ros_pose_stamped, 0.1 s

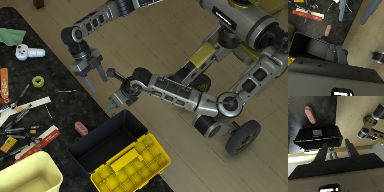R 544 -156 203, -15 55 -82, -97 -26 0, 55. L 550 -51 206, 18 -40 -90, -97 -22 -10, 12. Camera 1110 669 1435, -43 -44 -79, -78 62 8
right_pose: {position: {x: 0.5444, y: -0.1564, z: 0.2032}, orientation: {x: -0.757, y: 0.581, z: 0.237, w: 0.179}}
right_gripper: {position: 0.0554}
left_pose: {position: {x: 0.5498, y: -0.0509, z: 0.2063}, orientation: {x: 0.754, y: -0.617, z: 0.202, w: 0.099}}
left_gripper: {position: 0.0122}

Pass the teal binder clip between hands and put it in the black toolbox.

right_pose: {position: {x: 0.5535, y: -0.1912, z: 0.2233}, orientation: {x: -0.777, y: 0.596, z: 0.163, w: 0.125}}
left_pose: {position: {x: 0.5719, y: -0.0102, z: 0.2042}, orientation: {x: 0.750, y: -0.650, z: 0.119, w: -0.014}}
left_gripper: {position: 0.0004}
